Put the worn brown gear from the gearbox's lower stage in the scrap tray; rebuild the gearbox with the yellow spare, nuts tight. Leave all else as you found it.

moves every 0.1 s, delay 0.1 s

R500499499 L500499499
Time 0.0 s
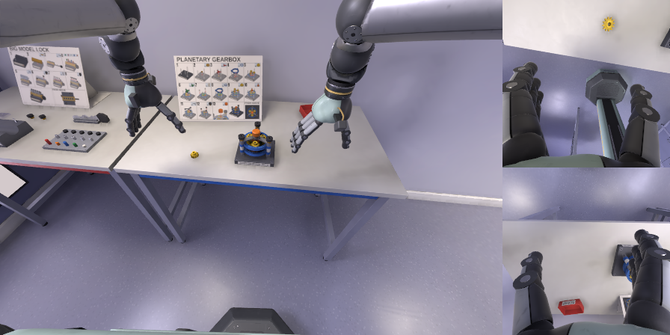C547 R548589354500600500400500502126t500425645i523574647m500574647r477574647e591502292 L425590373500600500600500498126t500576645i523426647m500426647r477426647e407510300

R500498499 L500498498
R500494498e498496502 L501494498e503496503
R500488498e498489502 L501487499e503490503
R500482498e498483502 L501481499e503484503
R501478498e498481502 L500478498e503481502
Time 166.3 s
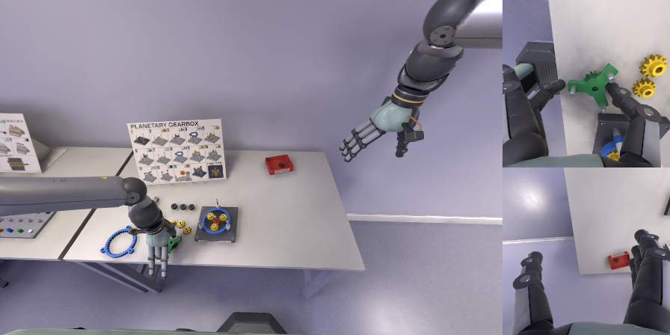C547 R583589346500600500400500502126t500425645i523574647m500574647r477574647e612504277 L423680315500600497505503600060t500540645i523402633m500462647r477397629e372563288

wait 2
Lt500497500m500503500
Lt500495500m500505500
Lm500505500
Lt500495500m500505500
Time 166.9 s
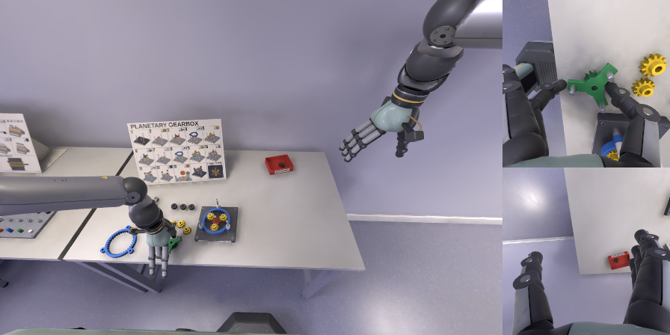C547 R583589346500600500400500502126t500425645i523574647m500574647r477574647e612504277 L424680315500600497505503600053t500537645i523402633m500465647r477397629e372563288

Lt500495500m500505500
Lt500495500m500501500
Lt500498500i500496496m500504499
Lt500495499i500498498m500510498r500503502
Lt500492498i500502501m500516496r500507506
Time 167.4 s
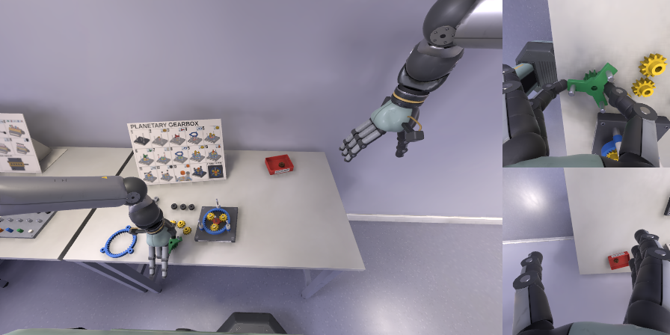C547 R583589346500600500400500502126t500425645i523574647m500574647r477574647e612504277 L424680315500600497505503600049t500534645i523402633m500467647r477398630e372563288

Li500504503
Lt500491498i500505503m500515497r500506505
Li500503502r500506505
Li500501501r500506505
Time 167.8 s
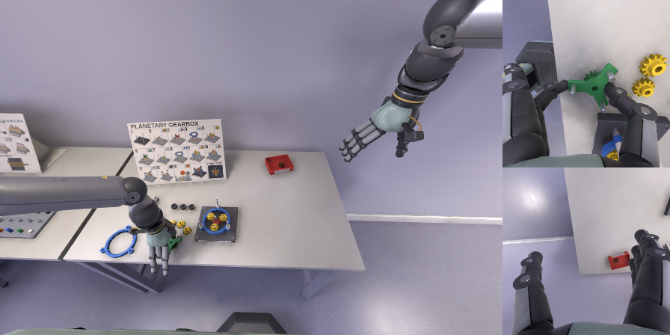C547 R583589346500600500400500502126t500425645i523574647m500574647r477574647e612504277 L424680315500600497505503600048t500534645i523412640m500468646r477405636e372563288

Lm500514497r500507505
L500494499i500498499r500504503
L500484499e498490499
L502473500e497485498
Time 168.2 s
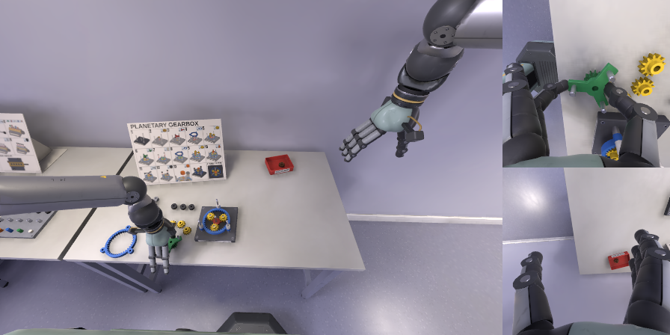C547 R583589346500600500400500502126t500425645i523574647m500574647r477574647e612504277 L424677315500600497505503600048t500534645i523411640m500468646r477410640e372561287

L506461501e498481499
L513454505
L521454509
L529461513
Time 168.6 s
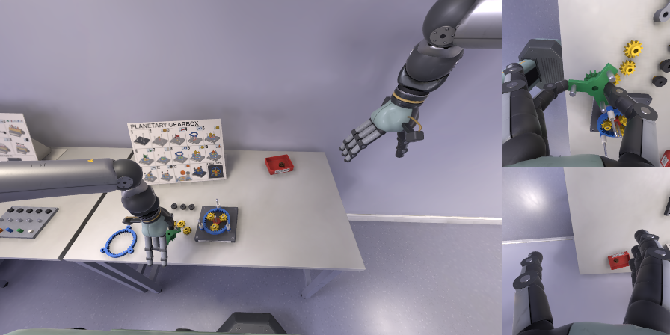C547 R583589346500600500400500502126t500425645i523574647m500574647r477574647e612504277 L429659318500600498505502600048t500534645i523411640m500468646r477411640e372553288

L535469517500499501500
L540479520
L543489521500499500500e539493534
L545496521e541495533
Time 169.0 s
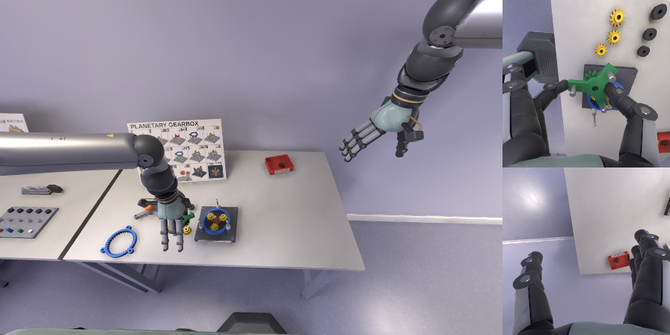C547 R583589346500600500400500502126t500425645i523574647m500574647r477574647e612504277 L445649326499600498504502600048t500534645i523411640m500468646r477411640e385547301

L543498520500499499500
L537501517
L528507513
L518513508
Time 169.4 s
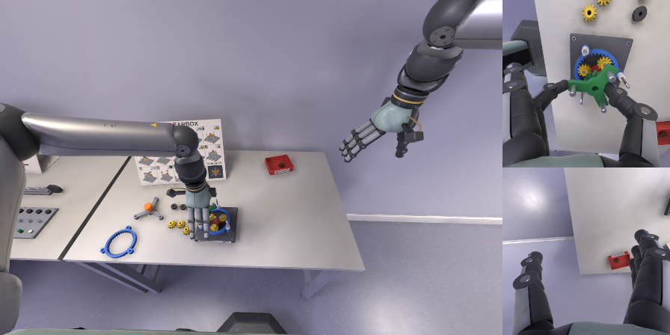C547 R583589345500600500400500502126t500425645i523574647m500574647r477574647e612504277 L461651334500600497503503600048t500534645i523411640m500468646r477411640e399549311

L508517503
L502515501
L499508499
hold
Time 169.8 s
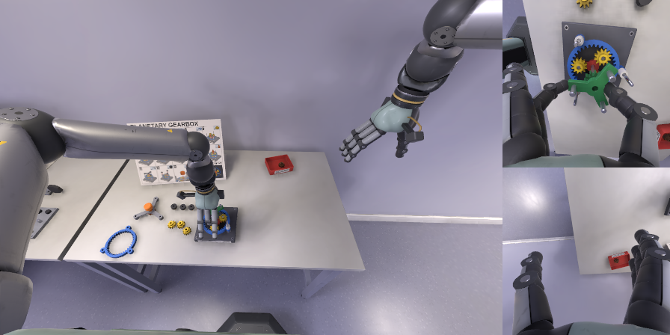C547 R583589345500600500400500502126t500425645i523574647m500574647r477574647e612504277 L464657335500600497503503600048t500534645i523411640m500468646r477411640e403552313

hold
hold
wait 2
L499500499
hold
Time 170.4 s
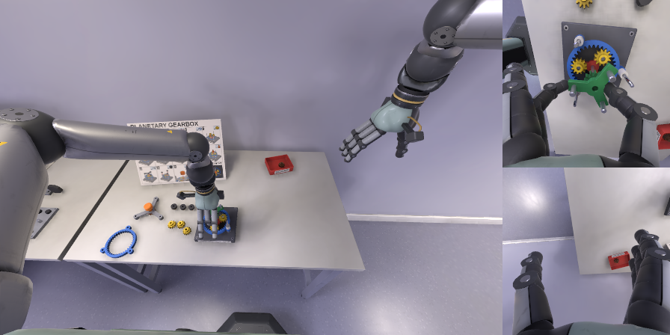C547 R583589345500600500400500502126t500425645i523574647m500574647r477574647e612504277 L464657335500600498503502600048t500534645i523411640m500468646r477411640e402552313

hold
L499499499
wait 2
L499500499500504500500
L499500498500509500500
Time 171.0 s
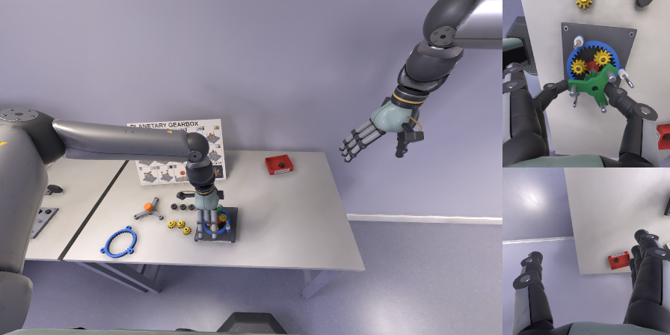C547 R583589345500600500400500502126t500425645i523574647m500574647r477574647e612504277 L464657335500600498504502600048t500534645i523411640m500468646r477411640e402552312

L499501498500512500500
L498501499500512500500
L498502499500507500500
L499504499
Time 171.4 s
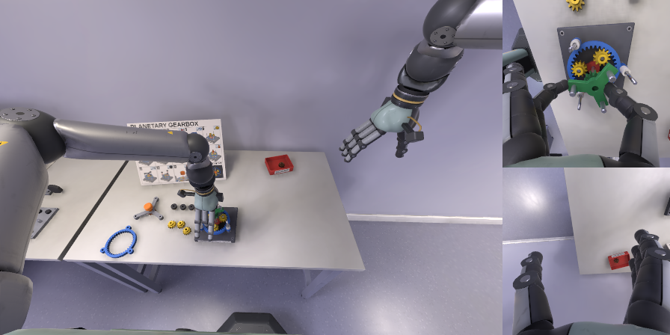C547 R583589345500600500400500502126t500425645i523574647m500574647r477574647e612504277 L463658335500600497520503598048t500534645i523411640m500468646r477411640e403552313

L500505499
L500505499
L499505498
L499505498
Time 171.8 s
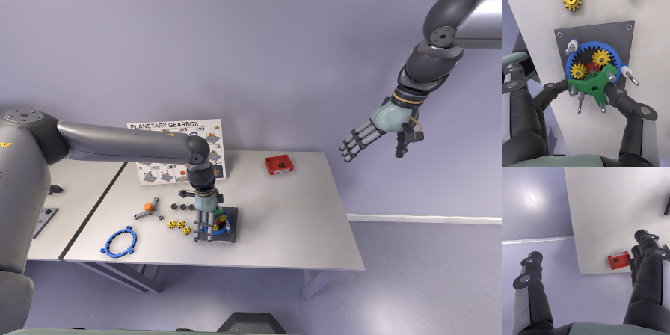C547 R583589345500600500400500502126t500425645i523574647m500574647r477574647e612504277 L463660335500600497520503598048t500534645i523411640m500468646r477411640e403554313

L499505499
L500505499
L500505499
L499505498
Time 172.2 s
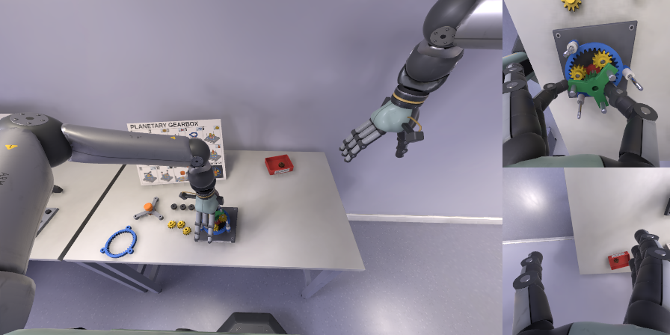C547 R583589345500600500400500502126t500425645i523574647m500574647r477574647e612504277 L463663335500600497520503598048t500534645i523411640m500468646r477411640e404555313

L499505498
L499505499
L499505499500501500500
L499505499e505500503
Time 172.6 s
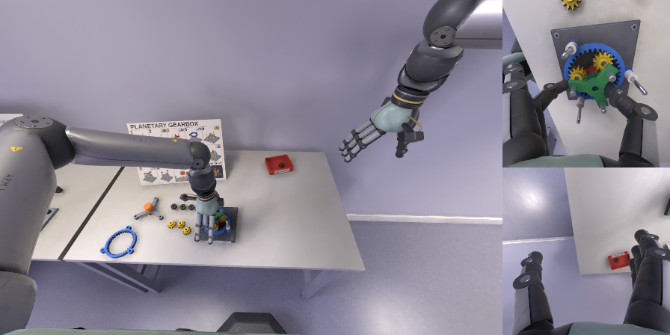C547 R583589345500600500400500502126t500425645i523574647m500574647r477574647e612504277 L463665335500600497520503598048t500534645i523411640m500469646r477411640e404557313

L499505499e505500503
L499504499e502504501
L499504499e502505501
L499505499
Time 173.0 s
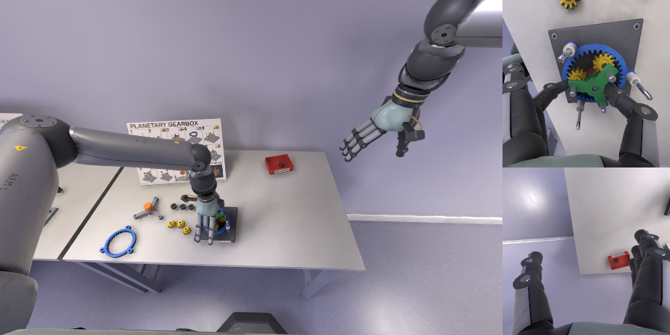C547 R583589345500600500400500502126t500425645i523574647m500574647r477574647e612504277 L463667335500600497521503598048t500534645i523411640m500469646r477411640e405557314

L499505499
L499505498
L499504498
hold
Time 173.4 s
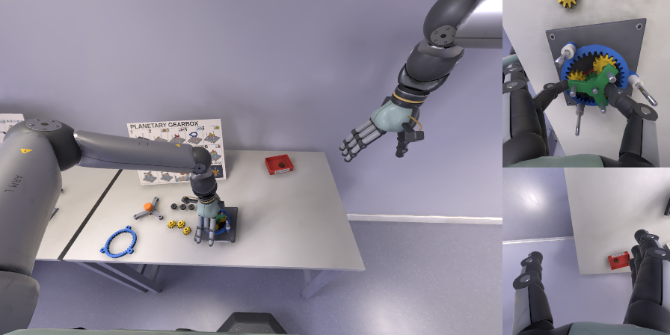C547 R583589345500600500400500502126t500425645i523574647m500574647r477574647e612504277 L463670335500600497521503598048t500534645i523411640m500469646r477411640e405559314

L499500499
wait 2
Lt500495499m500507499
Lt500499500m500500501
Lt500501500m500499500
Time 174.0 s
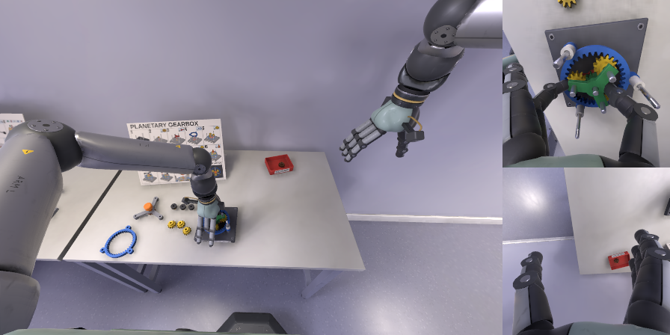C547 R583589345500600500400500502126t500425645i523574647m500574647r477574647e612504277 L463670335500600497521503598048t500535645i523411640m500468647r477411640e405559314

hold
Lt500501500m500499499
Lt500501500
Lt500505500m500496500
Lt500505500
Lt500504500i500498499m500496500r500498499
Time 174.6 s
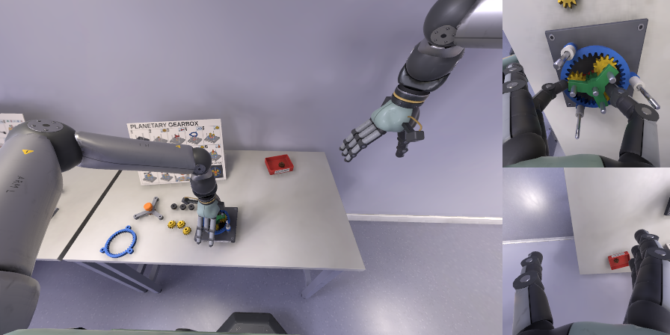C547 R583589345500600500400500502126t500425645i523574647m500574647r477574647e612504277 L463670335500600497521503598055t500538645i523411640m500465646r477411640e405559314

Lt500501500i500493495r500494495
L500494499i500491493r500491493
L500484499r500493495
L500472499i500493494r500493495
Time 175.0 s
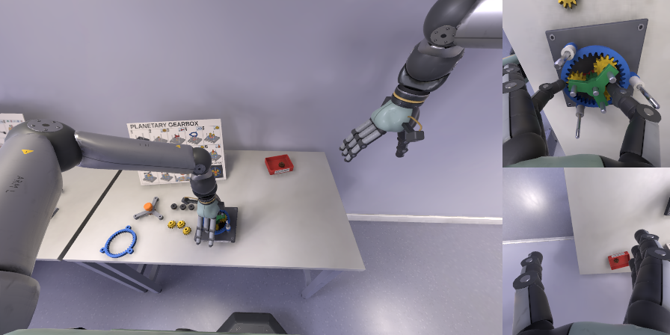C547 R583589345500600500400500502126t500425645i523574647m500574647r477574647e612504277 L463669335500600497521503598060t500540645i523405636m500462646r477408638e405557313

L499461499i500493494
L499461498i500493494r500496496
L500468498i500494494r500496497
L500480499i500496496
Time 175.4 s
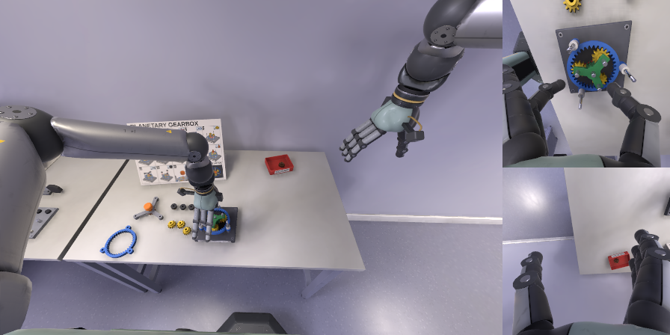C547 R583589345500600500400500502126t500425645i523574647m500574647r477574647e612504277 L463653335500600498521502598060t500540645i523400632m500462646r477403634e402549312

hold
Li500496496r500496496
Li500496496r500496496
hold
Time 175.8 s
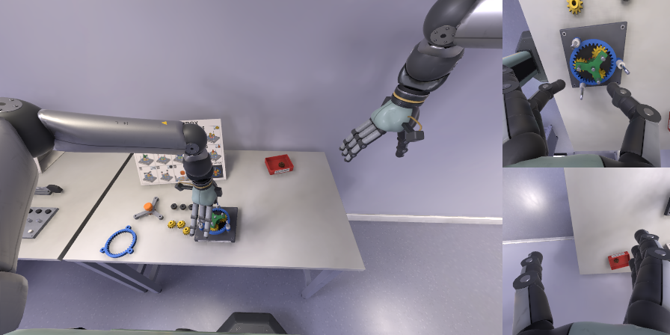C547 R583589345500600500400500502126t500425645i523574647m500574647r477574647e612504277 L463650335500600497521503598060t500540645i523400632m500462646r477402633e402548312

Lt500502501i500498498m500498501r500497498
Lt500511503i500504504m500490503r500503503
Lt500521503i500512508m500481502r500514508
Lt500530500i500519512m500471500r500522513
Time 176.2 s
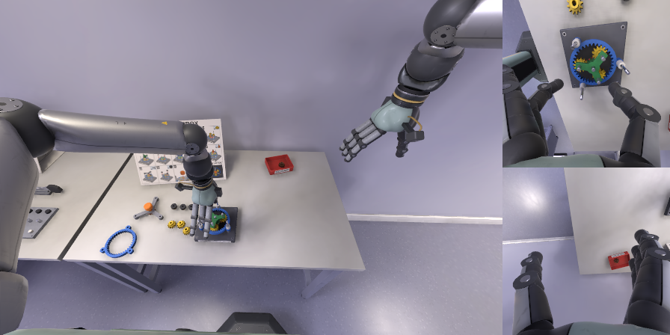C547 R583589345500600500400500502126t500425645i523574647m500574647r477574647e612504277 L463650335500600497521503598078t500548647i523405635m500453649r477405636e402548312

Lt500527498i500520511m500473498r500521511
Li500515507
Lm500492498
Lr500502501
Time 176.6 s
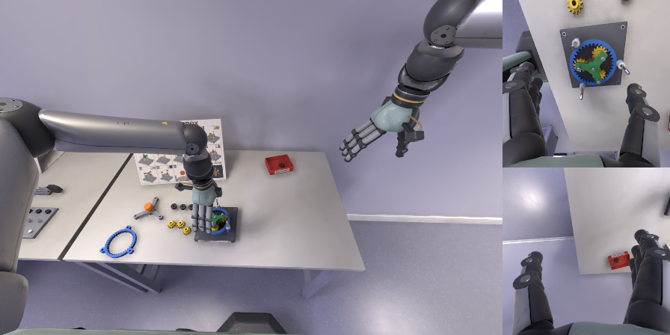C547 R583589345500600500400500502126t500425645i523574647m500574647r477574647e612504277 L463650335500600497521503598126t500574646i523425646m500427647r477425646e402548312

Lt500502499
L493500498501499500500t500498499i500504500m500503500r500504500
L482501496501497500500t500499500i500502500m500501500r500501500e487498493
L468503493500494500500t500495502i500503501m500502501r500503501
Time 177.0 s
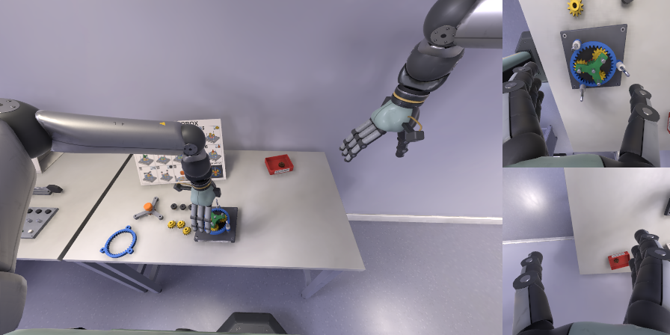C547 R583589345500600500400500502126t500425645i523574647m500574647r477574647e612504277 L460651335499600498519502598126t500573645i523429647m500428647r477429647e399547310

L456505492500492500500t500499500i500502500m500502500r500501500
L448507491500491500500t500499500i500501500m500501500r500501500
L446508490500491500500t500497501i500502501m500502501r500502501
L447508490500491500500t500500499i500501500m500501500r500501500
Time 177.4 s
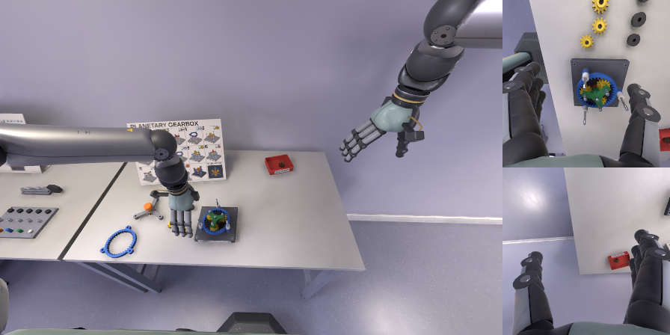C547 R583589345500600500400500502126t500425645i523574647m500574647r477574647e612504277 L439654332500600498506502600124t500572646i523430647m500429647r477429647e383549299

L447510490500491500500t500499500m500501500r500501500e467503468
L447511491500491500500t500497501i500503500m500502500r500502500
L448510491501491500500t500500499i500500499m500500499r500500499
L449511490500491501500t500499500i500499500m500499500r500499500
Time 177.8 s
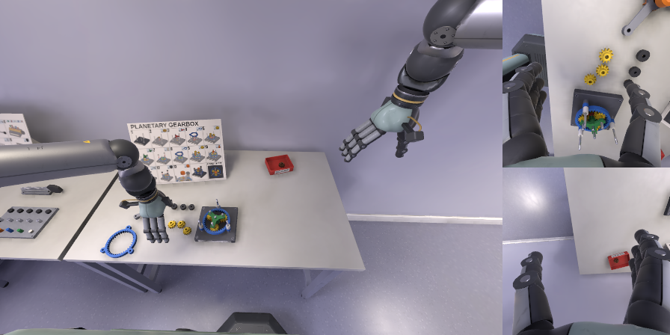C547 R583589346500600500400500502126t500425645i523574647m500574647r477574647e612504277 L417659328501600498493502600120t500570646i523433647m500432647r477431647e369552284

L447511490500491501500t500496500i500501500m500501500r500501500
L448510491501491500500t500501500i500499500m500499500r500499500
L448511490501491500500t500502499m500500499r500501500
L450511490500491501500t500503499
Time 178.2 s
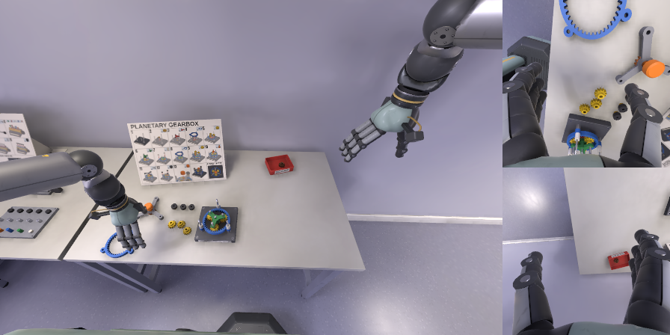C547 R583589346500600500400500502126t500425645i523574647m500574647r477574647e612504277 L394664324501600499479502598120t500569646i523432647m500431647r477431647e361555270

L451510491500491501500
L456509492500492500500
L468507494500495500500
L480506496500497501500
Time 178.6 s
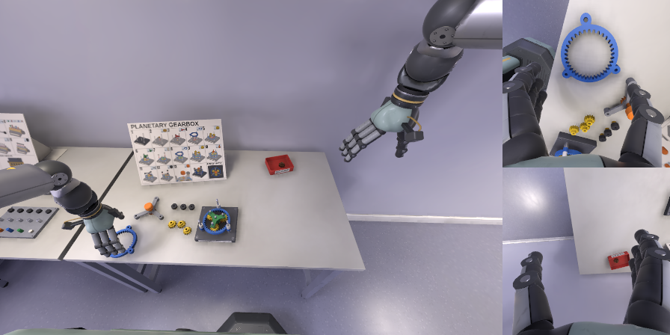C547 R583589346500600500400500502126t500425645i523574647m500574647r477574647e613504277 L375668322501600498468502595122t500571645i523431647m500431646r477431647e358557262

L490508497501498501500
L496507498
hold
hold
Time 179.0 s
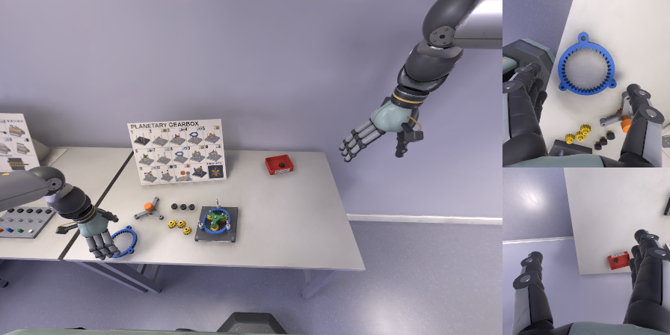C547 R583589346500600500400500502126t500425645i523574647m500574647r477574647e612504277 L372671321500600499467501594122t500571645i523431647m500431646r477431647e358558261

L501499499
hold
hold
hold
L502499499
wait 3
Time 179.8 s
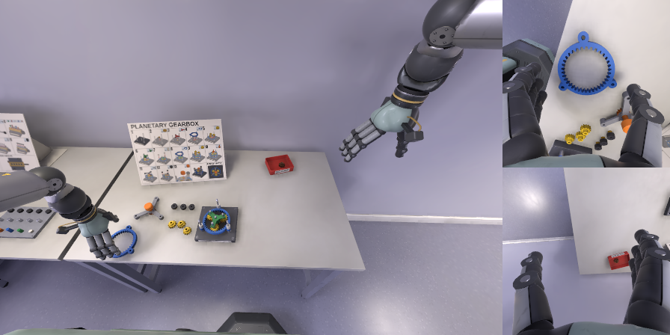C547 R583589346500600500400500502126t500425645i523574647m500574647r477574647e612504277 L372671321500600499467501594122t500571645i523431647m500431646r477431647e358558262

L501506499
L501514499
L501522498
L501525499e505512512
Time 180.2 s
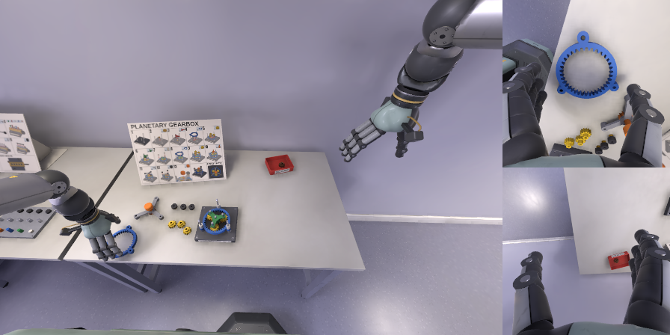C547 R583589346500600500400500502126t500425645i523574647m500574647r477574647e612504277 L372679321500600498467502594122t500571645i523431647m500431646r477431647e359560264

L501521499e504512508
L500514499e503509506
L500506499e502503504
hold
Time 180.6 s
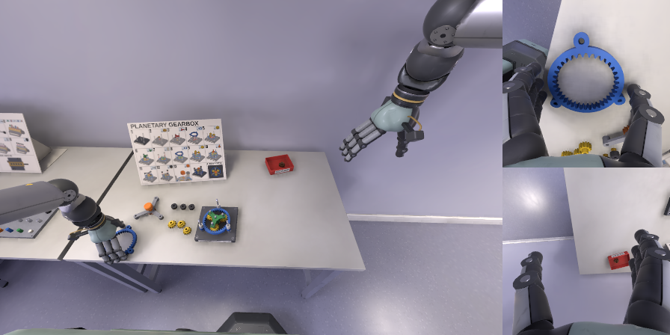C547 R583589346500600500400500502126t500425645i523574647m500574647r477574647e612504277 L372684321500600499467501594122t500571645i523431647m500431646r477431647e360563266

hold
L501499498
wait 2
Lt500496500i500503500m500504501r500502500
Lt500495500i500504500m500506501r500503500
Li500504500
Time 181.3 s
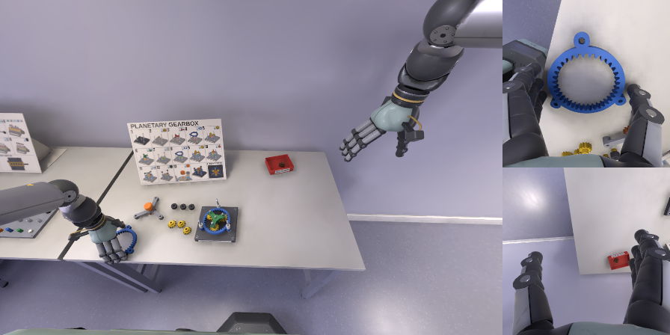C547 R583589346500600500400500502126t500425645i523574647m500574647r477574647e612504277 L372684321500600499467501594119t500569645i523433647m500432647r477433647e360563266

Lt500497500i500504500m500504500r500503500
Lt500498500i500504500m500504500r500503500
Lt500498499i500504499r500503499
Lt500497499i500504499m500504499r500503499
Li500504500m500504500r500503500
Lt500498500i500506500m500499500r500504500
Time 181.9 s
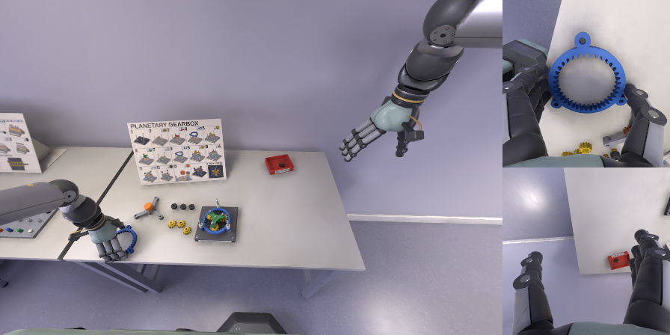C547 R583589346500600500400500502126t500425645i523574647m500574647r477574647e612504277 L372684321500600499467501594106t500564645i523441646m500440647r477439647e360563266

Lt500502500i500506500r500505500
Li500505500
Li500500501r500504500
Li500499500r500505500
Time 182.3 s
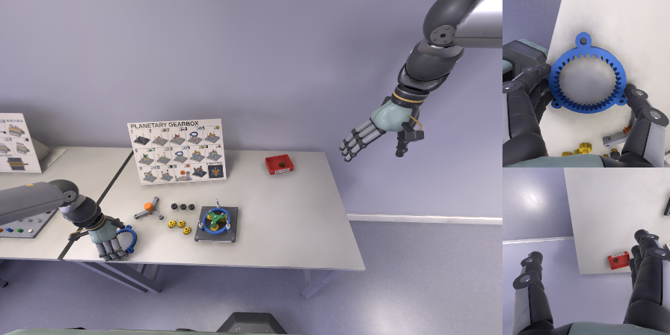C547 R583589346500600500400500502126t500425645i523574647m500574647r477574647e612504277 L372684321500600499467501594110t500566645i523445646m500438647r477443647e360563266

Lr500505500
Lr500505500
Lt500493501i500501500m500501500r500501500
Lt500486502i500505501m500505501r500503501
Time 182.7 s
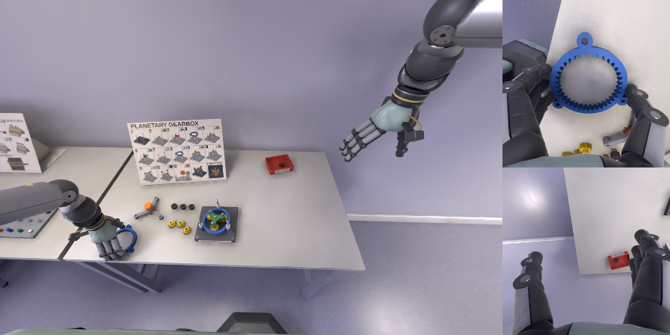C547 R583589346500600500400500502126t500425645i523574647m500574647r477574647e612504277 L372684321500600499467501594110t500566644i523445646m500438647r477447647e360563266

Lt500480502i500508501m500508501r500507501
Lt500481502i500509501m500508501r500511501
Li500511500m500508501r500513500
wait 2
L501493499t500482501i500509501
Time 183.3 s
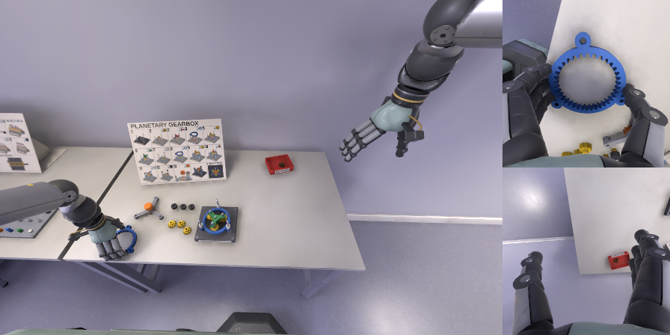C547 R583589346500600500400500502126t500425645i523574647m500574647r477574647e612504277 L372684321500600499467501594103t500562645i523446646m500441647r477446646e360563266

L501481499
L507468501
L517460503
L531462505
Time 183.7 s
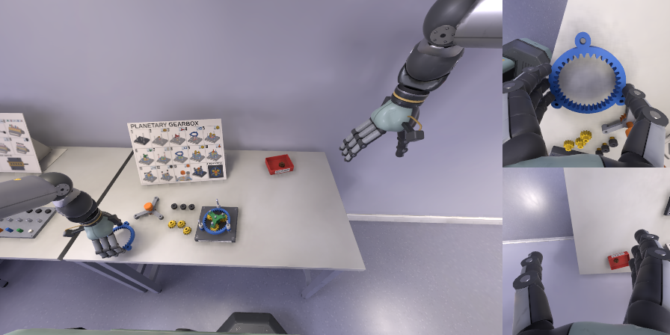C547 R583589346500600500400500502126t500425645i523574647m500574647r477574647e613504277 L377670322500600499466501594103t500562645i523446647m500441647r477446646e358559262

L543471508
L551480510
L553484510e513494532
L554485510e516494535
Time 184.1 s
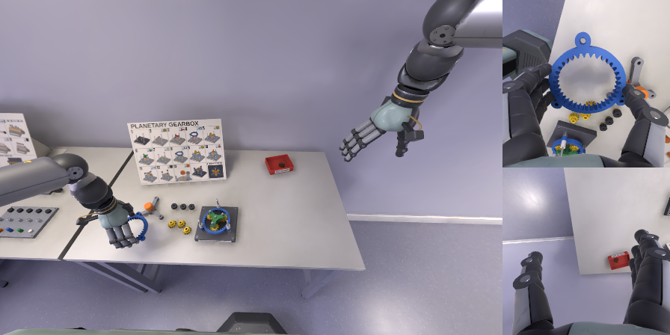C547 R583589346500600500400500502126t500425645i523574647m500574647r477574647e612504277 L396662326500600499467501594103t500562645i523446647m500441647r477446646e361557271

L552485509e517495535
L554485508
L554485509
L553487509
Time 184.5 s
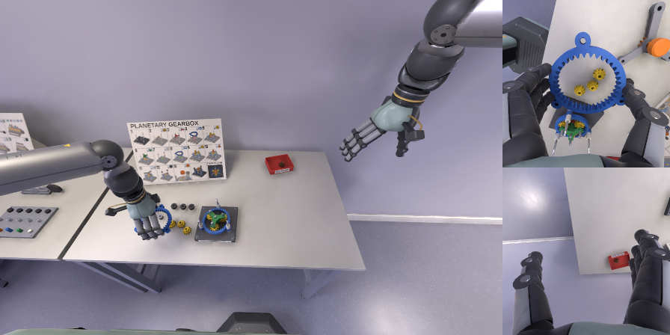C547 R583589346500600500400500502126t500425645i523574647m500574647r477574647e612504277 L419656330500600499467501594103t500562645i523446647m500441647r477446646e370555285

L554491510
L555494510e535499538
L554497510e538496537
L554498510e543492535
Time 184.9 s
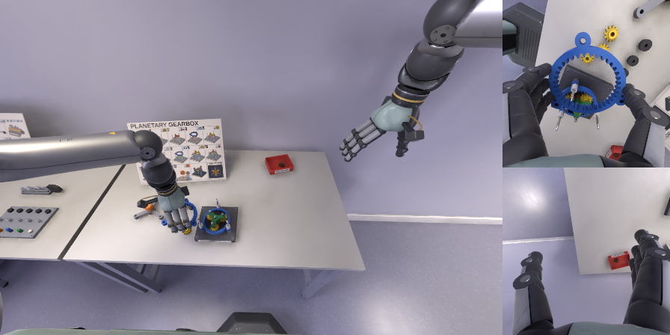C547 R583589346500600500400500502126t500425645i523574647m500574647r477574647e612504277 L442654334500600499467501594103t500562645i523446647m500441647r477446646e384554301

L553499509e545492532
L546499508
L534499506
L521499503
